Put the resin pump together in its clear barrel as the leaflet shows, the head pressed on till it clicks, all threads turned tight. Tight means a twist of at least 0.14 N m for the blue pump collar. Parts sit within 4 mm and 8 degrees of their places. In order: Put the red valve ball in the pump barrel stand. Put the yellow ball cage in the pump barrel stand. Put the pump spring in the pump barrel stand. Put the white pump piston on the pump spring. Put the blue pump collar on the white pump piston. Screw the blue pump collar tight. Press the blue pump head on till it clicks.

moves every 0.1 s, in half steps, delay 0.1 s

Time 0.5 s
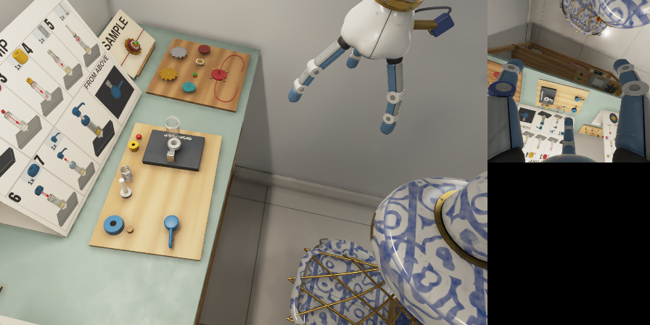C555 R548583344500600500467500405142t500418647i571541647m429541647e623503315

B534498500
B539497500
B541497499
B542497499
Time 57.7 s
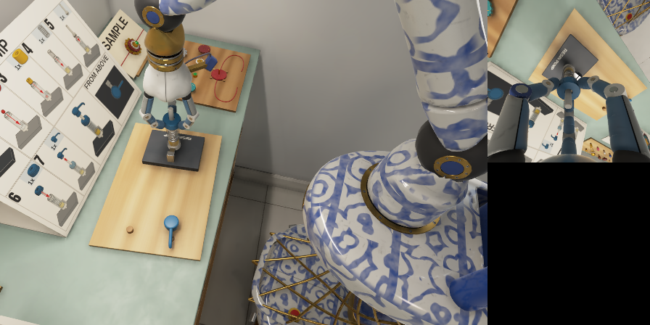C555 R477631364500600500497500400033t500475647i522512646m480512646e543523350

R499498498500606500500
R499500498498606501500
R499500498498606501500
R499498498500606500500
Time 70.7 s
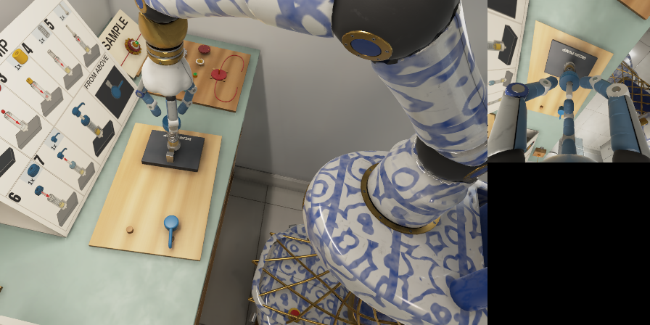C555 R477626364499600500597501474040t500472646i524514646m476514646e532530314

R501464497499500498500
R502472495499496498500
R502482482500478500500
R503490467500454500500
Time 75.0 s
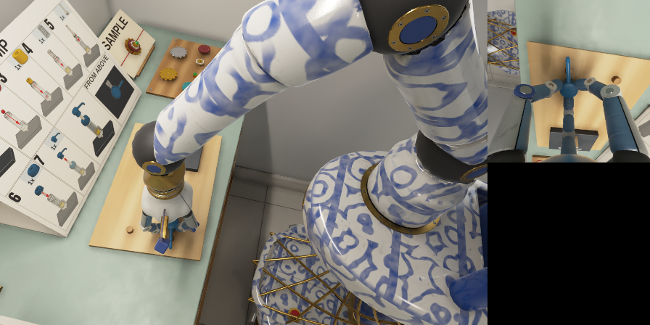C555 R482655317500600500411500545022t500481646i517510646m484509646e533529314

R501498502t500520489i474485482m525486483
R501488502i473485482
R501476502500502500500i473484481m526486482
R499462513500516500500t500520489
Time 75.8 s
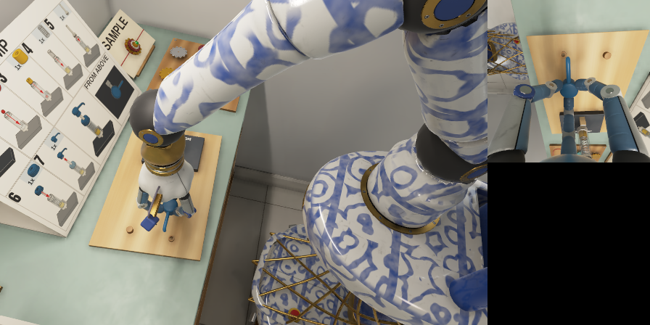C555 R481643324500600500425500566022t500481645i517510646m484509645e539523316

R492430576499578498500
R493432579500576500500
R494432581502576499500
R492436582501578497500
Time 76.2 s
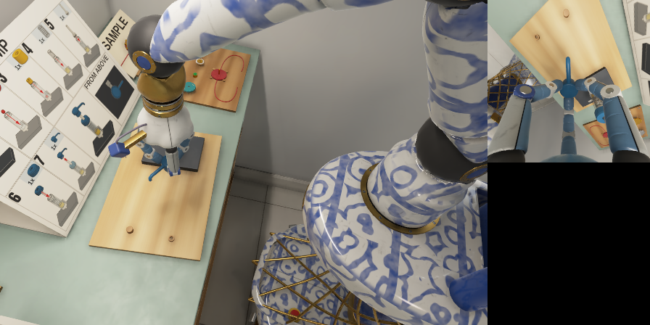C555 R480628340499600499473501596022t500481645i517510646m484509645e544519319

R491442580499578498500
R492452576500576500500
R494462569502574499500e484510504
R495482549502558499500e480512499
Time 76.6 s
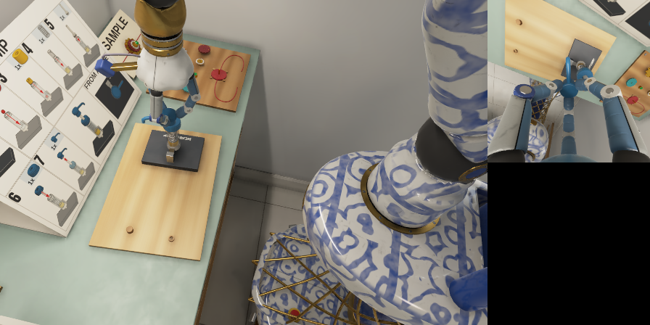C555 R478615357500600499531501595022t500481645i517510646m484509645e544519322

R497500531500540500500e485512499
R500506517500522500500
R500506504
hold
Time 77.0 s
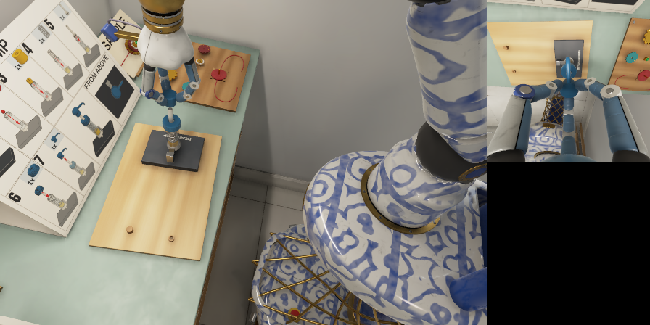C555 R477614365500600499560500580022t500481645i517510646m484509645e540521323

R500502500
hold
hold
hold
R499506498
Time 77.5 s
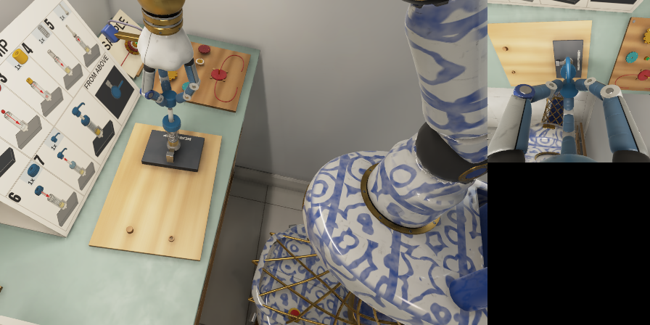C555 R477614365500600500560500580022t500481645i517510646m484509645e540522322

R499510498500498500500
R499512498
R497512499
R497512499
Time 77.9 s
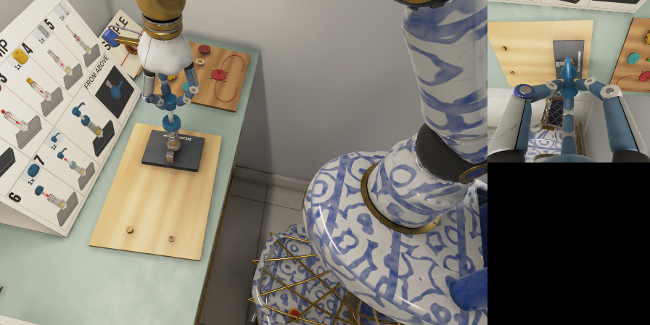C555 R477617365500600500559500581022t500481645i517510646m484509645e540522322

R500510500
R500508500
R500506500
Ri471484480m526486484
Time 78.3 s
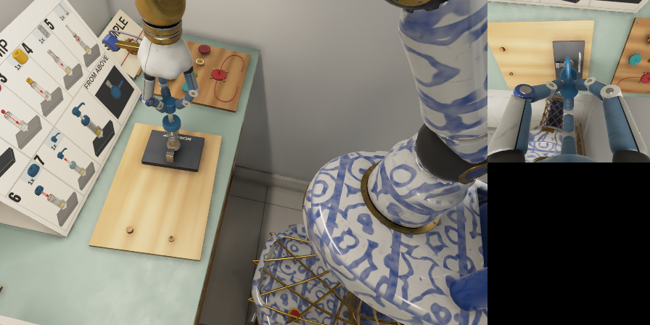C555 R477618365500600500559500581022t500481645i517510646m484509645e539523322

hold
hold
R500506500
R500510500
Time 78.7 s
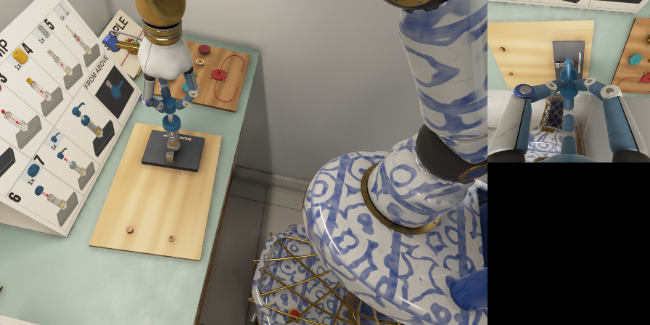C555 R477619365500600500559500581022t500481645i517510646m484509646e539523322

R500514500
R500516500
R500516500
R500520500
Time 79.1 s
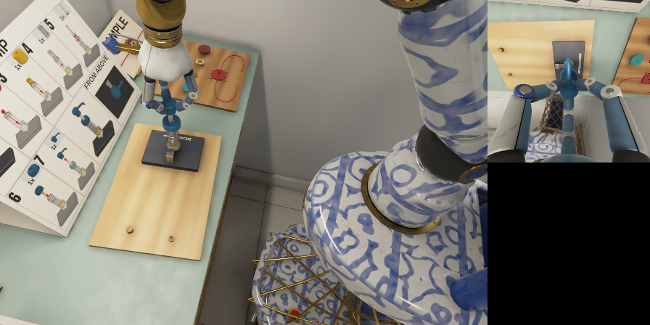C555 R477620365500600500559500581022t500482645i516510646m484509646e538523323

R500522500
R500522500t500520489i473484482m527485482
R500516500
R500516500
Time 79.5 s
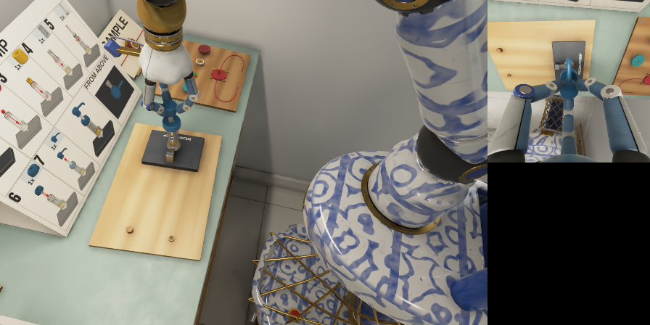C555 R477621365500600500559500581022t500482645i516510646m483509645e538524323

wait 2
R500512500
R500508500
R500506500
R500502500t500516493i479487488m521488488
Rt500505498i492495497m507496497
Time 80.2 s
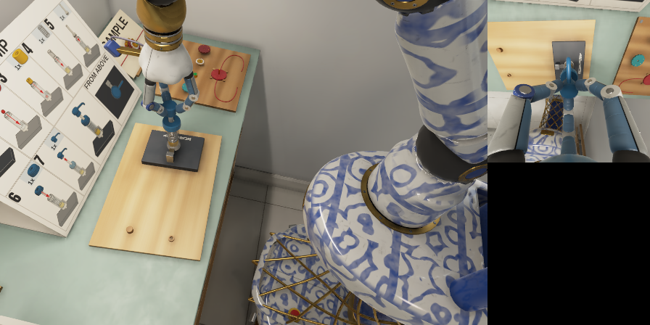C555 R477621365500600500559500581022t500481645i517510646m484509645e538524322

Rt500499500i500501500m499500500
Ri501501500m499501500
Rt500499500i501501500m499501500
Rt500498500i502501500m499501500
Rt500495500i505502500m496503500
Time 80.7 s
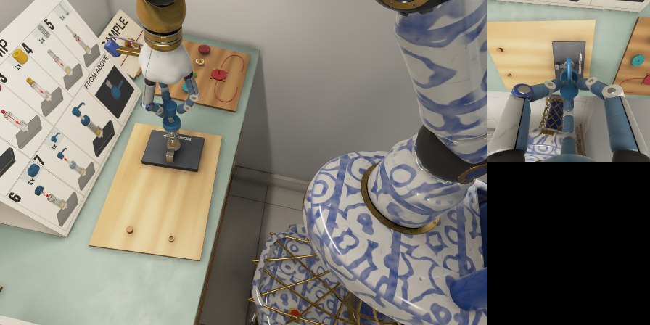C555 R477621364500600500559500581027t500479646i519512646m481510646e538524322

Rt500493500i506503500m495503500
Rt500495500i504502500
Rt500497501
Rm499501501
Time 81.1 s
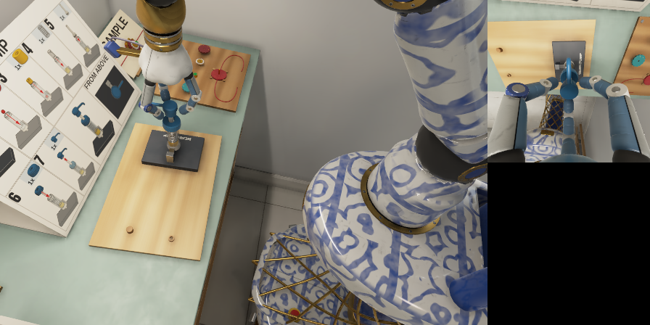C555 R477621365500600500559500581039t500472646i524514646m477513646e538524323

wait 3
R500490500t500494500i505503500m495503500
R500476500t500489500i510505500m490506500
R502456499t500486500i513507500m488507500
R507442497
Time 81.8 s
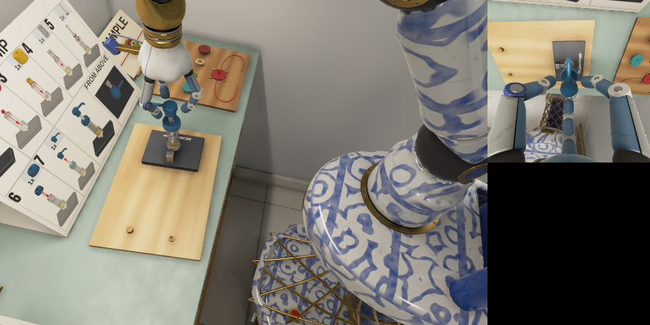C555 R477619365500600500559500581049t500467647i528516646m472516647e539523322

R523432494i505503500
R536434489
R544448486
R544466486m499500500
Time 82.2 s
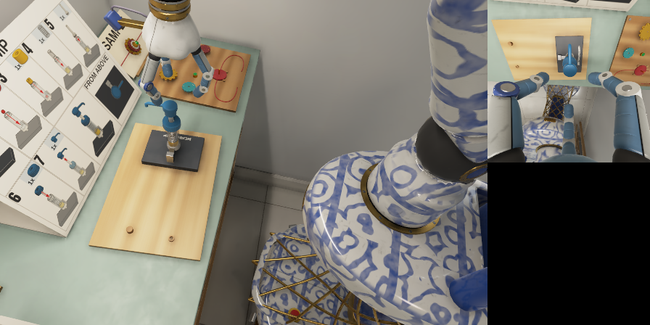C555 R481605363499600500559500581069t500457647i537521646m464521647e547517322

R534480489
R521490494
R509496497
hold
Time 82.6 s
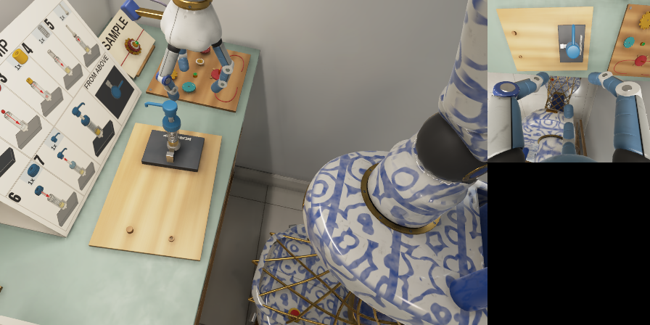C555 R489600361500600500559500581070t500457647i537521646m463521647e556512322

R500500500
hold
hold
hold
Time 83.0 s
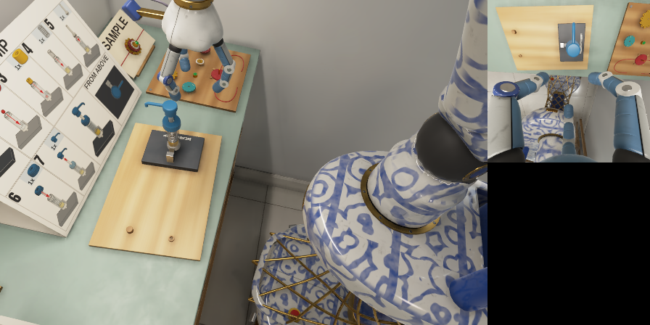C555 R489600361500600500559500581070t500457647i537521646m463521647e556512322

hold
hold
hold
hold
